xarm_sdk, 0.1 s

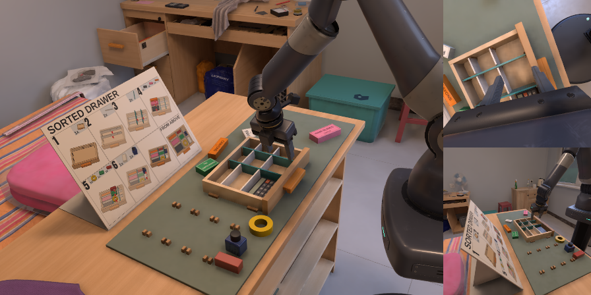R 436 -188 91, -14 -32 -94, -92 39 0, 58. Base. Camera 284 801 741, 26 -81 -53, -96 -26 -7
arm.set_servo_cartesian([436.5, -188.4, 90.7, -179.9, -20.4, -113.2])
arm.set_gripper_position(451)
base.move(0.0, 0.0, 0.0)

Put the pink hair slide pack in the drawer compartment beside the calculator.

arm.set_servo_cartesian([412.4, -249.1, 90.5, -179.8, -14.3, -119.5])
base.move(-0.2, 0.1, 0.0)
